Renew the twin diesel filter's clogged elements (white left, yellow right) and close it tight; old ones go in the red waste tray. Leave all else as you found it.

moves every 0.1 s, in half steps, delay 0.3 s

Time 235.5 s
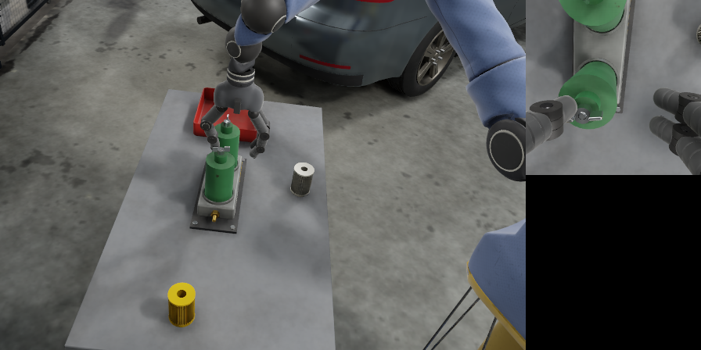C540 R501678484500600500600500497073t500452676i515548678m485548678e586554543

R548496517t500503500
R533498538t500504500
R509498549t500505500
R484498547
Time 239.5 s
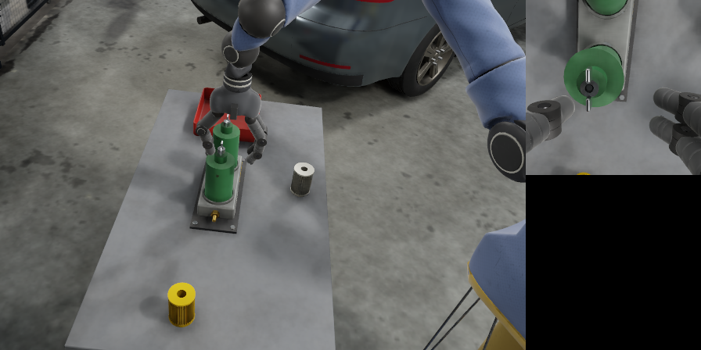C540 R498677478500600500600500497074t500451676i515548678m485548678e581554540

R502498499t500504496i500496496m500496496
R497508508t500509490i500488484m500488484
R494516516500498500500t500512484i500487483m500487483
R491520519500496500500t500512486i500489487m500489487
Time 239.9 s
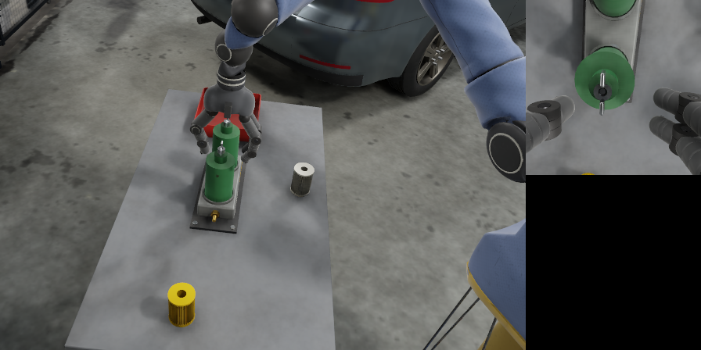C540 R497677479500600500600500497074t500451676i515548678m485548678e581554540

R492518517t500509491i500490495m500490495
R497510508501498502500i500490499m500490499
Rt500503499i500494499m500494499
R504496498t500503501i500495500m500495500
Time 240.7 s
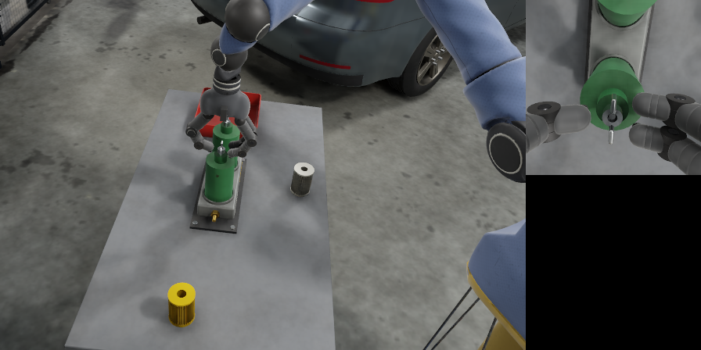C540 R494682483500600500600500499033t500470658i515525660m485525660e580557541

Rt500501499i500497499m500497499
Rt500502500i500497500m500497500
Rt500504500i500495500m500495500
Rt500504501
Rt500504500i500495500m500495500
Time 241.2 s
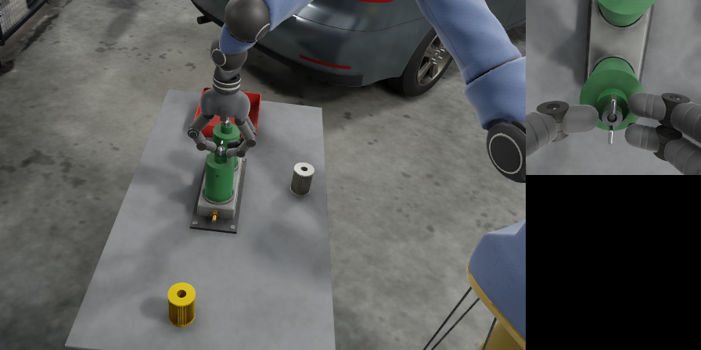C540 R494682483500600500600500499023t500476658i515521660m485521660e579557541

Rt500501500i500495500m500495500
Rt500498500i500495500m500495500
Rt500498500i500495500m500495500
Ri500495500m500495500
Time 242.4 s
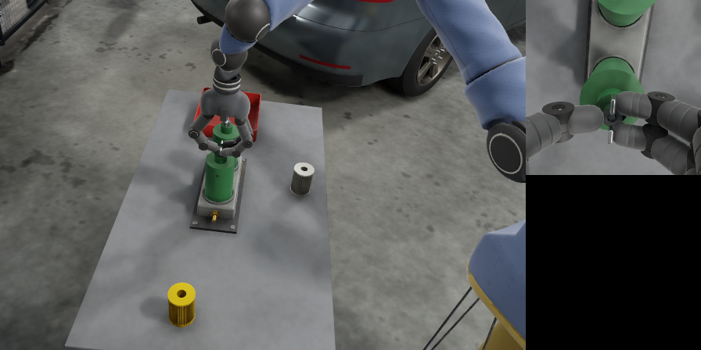C540 R494682483500600500600500499007t500480658i515510660m485510660e579557541

R504472498500492500500m500495498
R508464498
R519460498
R547466496500504500500
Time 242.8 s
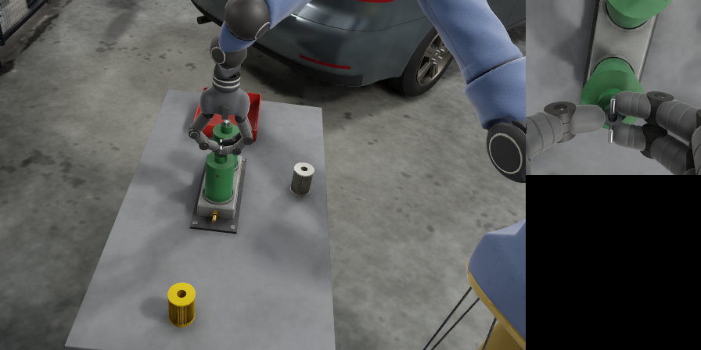C540 R494681483500600500600500510006t500481659i515510660m485510660e580555540

R576478493500506500500
R594498494500504500500
R599518494500504500500
R592540495501506497500
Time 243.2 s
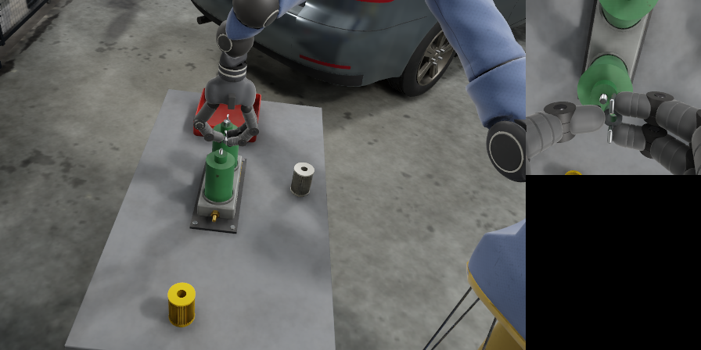C540 R499674483500600500600500510006t500481659i515509660m485509660e586553542

R583558494501506497500
R570574494
R559582495499504498500
R547588496499506498500
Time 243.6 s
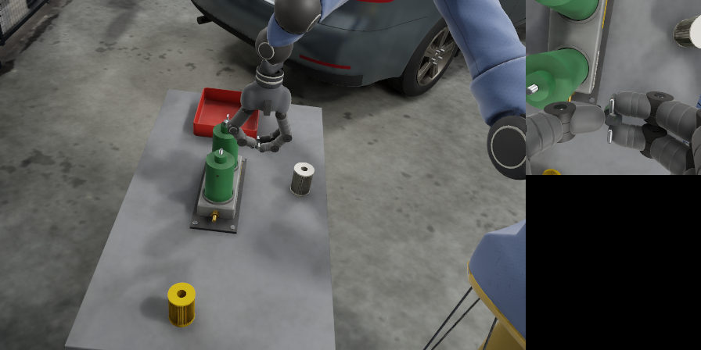C540 R519678482499600500600501506006t500481659i515509660m485509660e596558552

R539594498500506500500
R530596497500504500500
R522598496500504500500e467566515
R514598498501506502500
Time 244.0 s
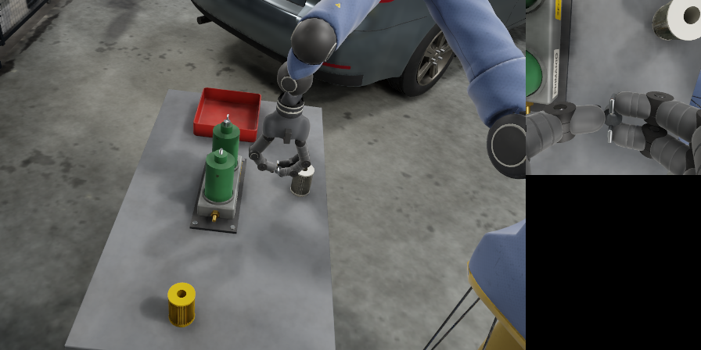C540 R531696482500600500600500502006t500481659i515509660m485509660e596569559

R513592499
R508570498500504500500
R504546498
R504522498501502502500
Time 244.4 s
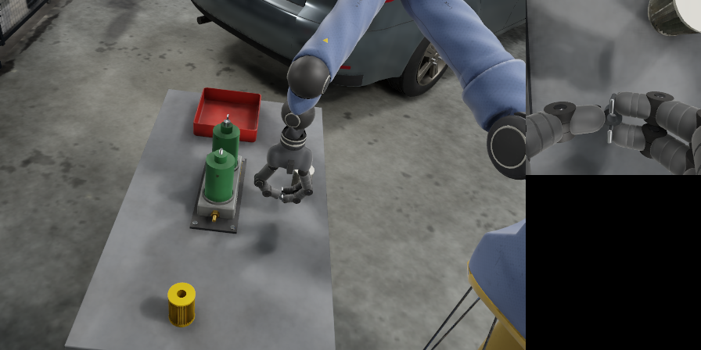C540 R536718482500600500600500498006t500481659i515509660m485509660e589584562

hold
hold
hold
hold
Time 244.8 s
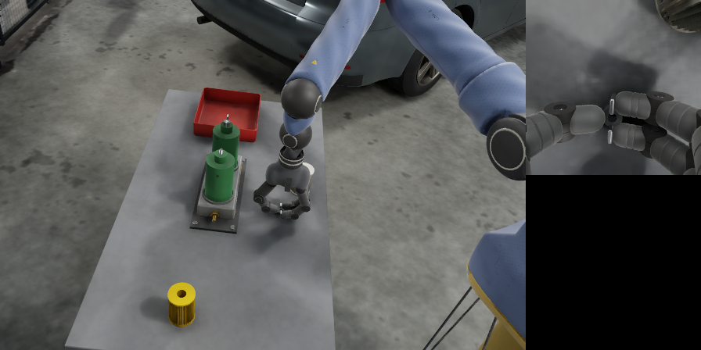C540 R537730482500600500600500496006t500481659i515509659m485509660e586594564

hold
Rt500503498i500498499m500497498
R501496497t500499500i500499500m500499500
R501494497t500499500i500501500m500502500
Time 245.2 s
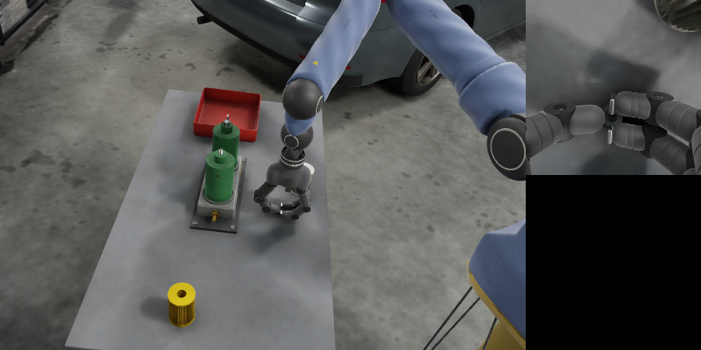C540 R537730482500600500600500496006t500481659i515509659m485509660e586594564

R502492499t500498500i500503500m500503500
R502486499t500497500i500504500m500505500
R501478497t500493500i500512500m500511500
R501470497t500491501i500515500m500514500
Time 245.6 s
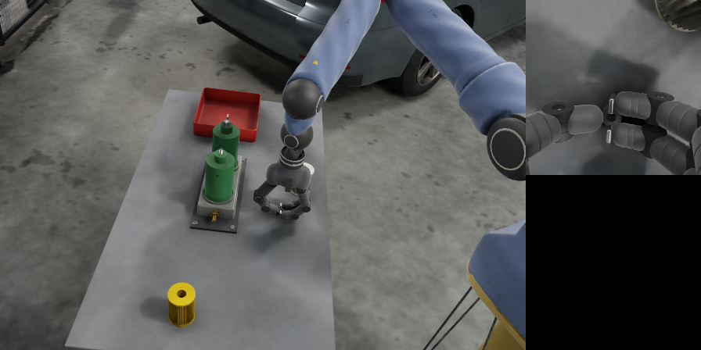C540 R536730482500600500600500496008t500479659i515510660m485510660e586594564

R502468499t500495500i500512500m500512500
R504480498
R502492499t500501499
hold
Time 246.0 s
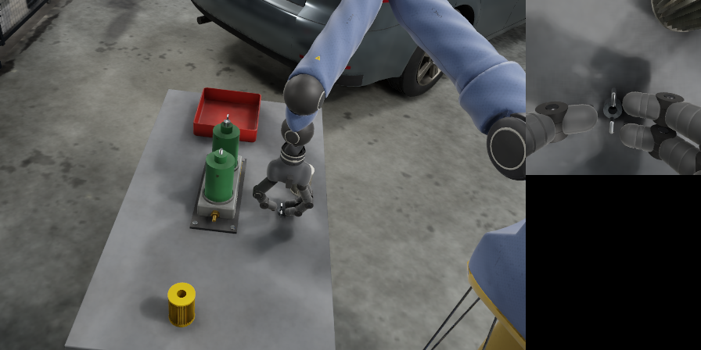C540 R536726481500600500600500496024t500473659i515520660m485520660e587591563

hold
hold
hold
R501470497t500492500i500508500m500508500
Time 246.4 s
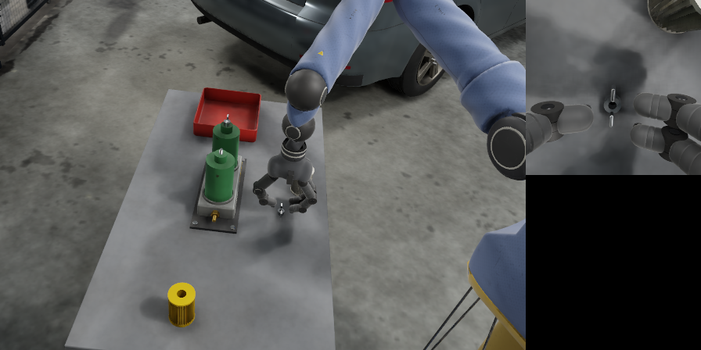C540 R537723482500600500600500496032t500472659i515526660m485526660e588589563

R501440497t500489507i500517513m500516513
R501414497t500481517i500519517m500519517
R499400498t500480517i500515514m500515514e541428488
R493394499i500508506m500508506e542428485
R485396500i500506503m500506503e537438485
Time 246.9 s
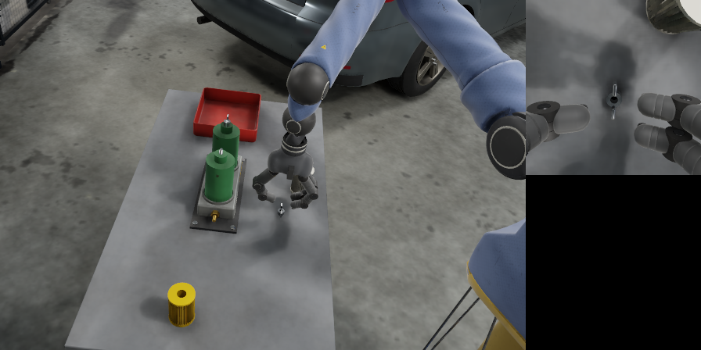C540 R536718482500600500600500496045t500466660i515533663m485533663e590584562

R474398501e526446481
R464402499t500500499i500503501m500503501e519450480
R453408500
R442412503
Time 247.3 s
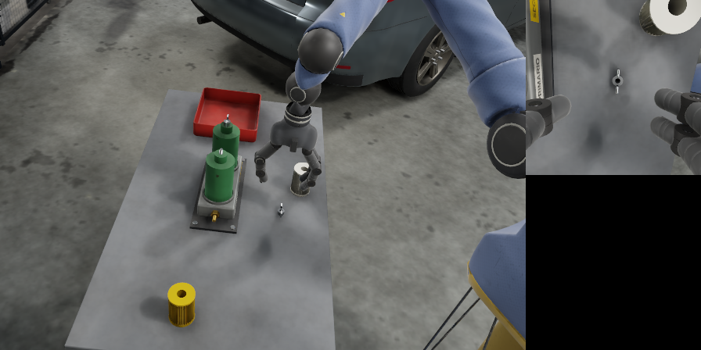C540 R534696482499600500600501496081t500446678i515550677m485550677e598568559

R430422502
R421432501
R413450503
R409466505
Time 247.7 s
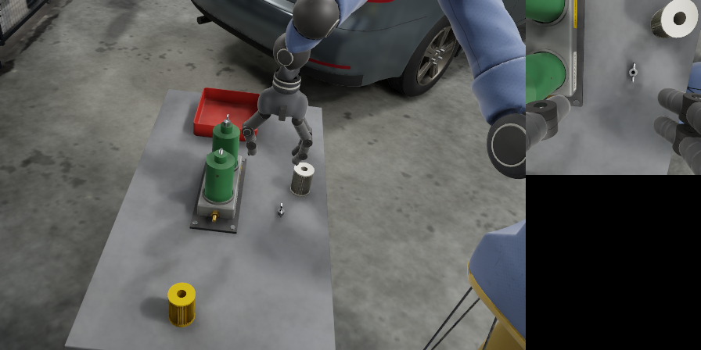C540 R524676482500600500600500496083t500446677i515552678m485552678e601557553

R412488506
R423512505
R454542501
R487568500
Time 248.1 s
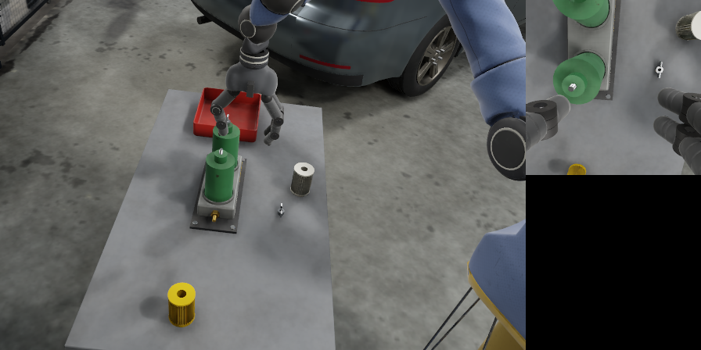C540 R505665482501600500600499496083t500446677i515552678m485552678e592549543

R503588501
R504594500
R504580498
R504560498
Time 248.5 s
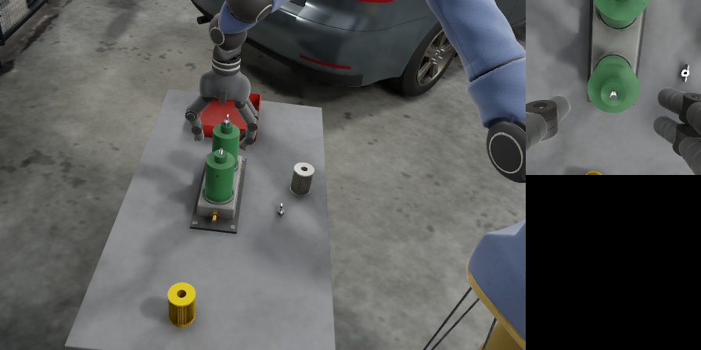C540 R494673483501600500600499496084t500446677i515552678m485552678e582551538

R505530497
hold
hold
hold
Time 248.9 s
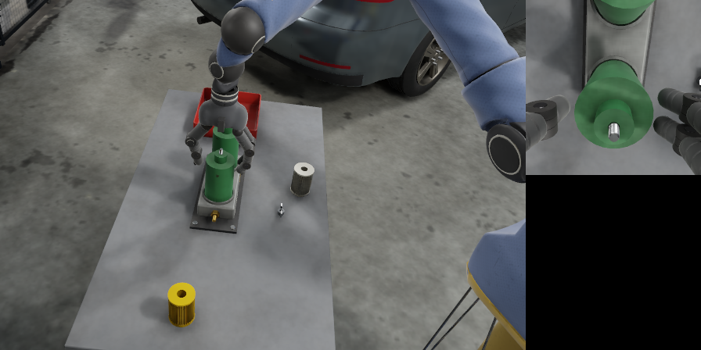C540 R494691483500600500600500496084t500446677i515552678m485552678e576560541

Rt500504500i500496500m500496500
Rt500511492i500488491m500488491
R502496499t500512490i500488490m500488490
Rt500510489i500493492m500493492
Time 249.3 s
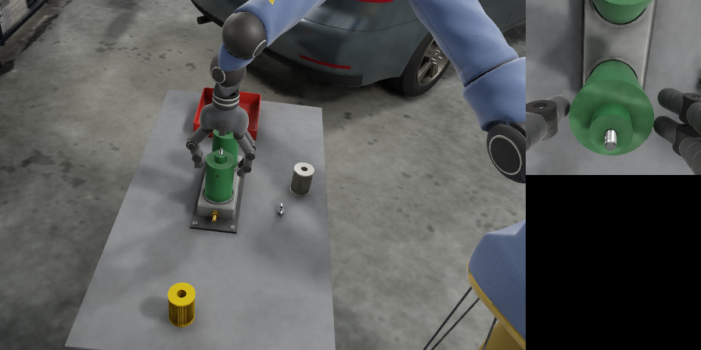C540 R494692483500600500600500496084t500446677i515552678m485552678e576561541

Rt500504500i500499501m500499501
Rt500508503i500495503m500496503
Rt500513502i500491502m500491502
Rt500515498i500488499m500489499
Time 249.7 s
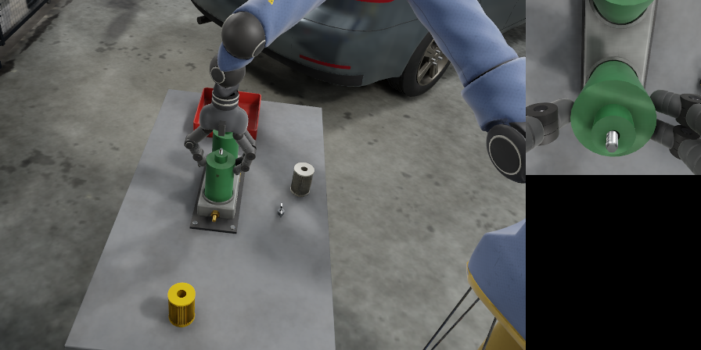C540 R494693483500600500600500496066t500454668i515543670m485542670e576561541

R504496498t500515496i500488497m500489497
R502480499
R502458499i500489497
R504426498
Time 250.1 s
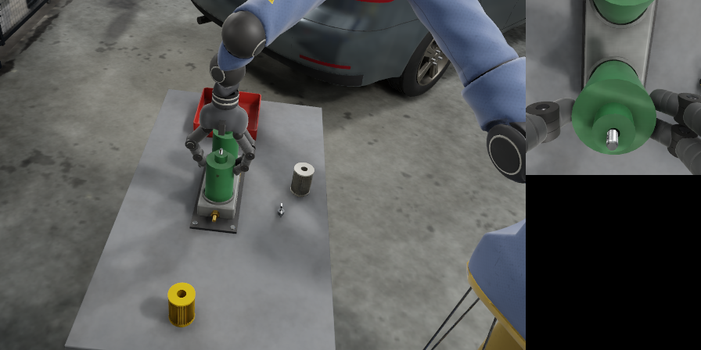C540 R494692483500600500600500496064t500455672i515542673m485542673e576561541

R504400498
R504384498
R504382498
R501382497
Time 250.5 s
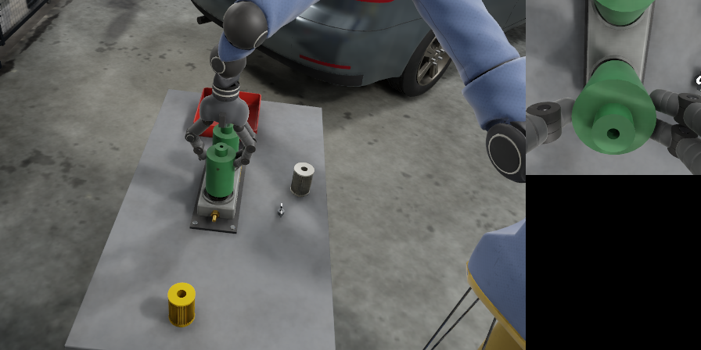C540 R494685483500600500600500496064t500456671i515542672m485542672e579557541

R501386497
R508398494
R516416488
R534464473
